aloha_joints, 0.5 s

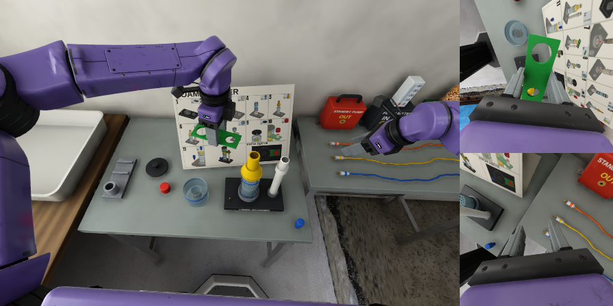R joints 132 79 43 108 87 65 -39, 526 -345 204, 35 31 -88, 68 -73 2, 48. L joints 118 23 68 92 86 97 104, 501 58 265, 0 1 -100, 95 -31 0, 47. Torso joints 762. Base. Head 3 53. Camera 124 4 689, 59 3 -80, 5 -100 0
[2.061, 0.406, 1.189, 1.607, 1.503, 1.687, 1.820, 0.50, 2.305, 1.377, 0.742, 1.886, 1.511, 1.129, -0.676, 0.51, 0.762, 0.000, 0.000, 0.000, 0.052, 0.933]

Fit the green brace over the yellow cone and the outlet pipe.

[2.039, 0.096, 1.298, 1.447, 1.539, 1.724, 2.294, 0.41, 2.305, 1.377, 0.742, 1.886, 1.511, 1.129, -0.677, 0.51, 0.762, 0.000, 0.000, 0.000, 0.053, 0.933]
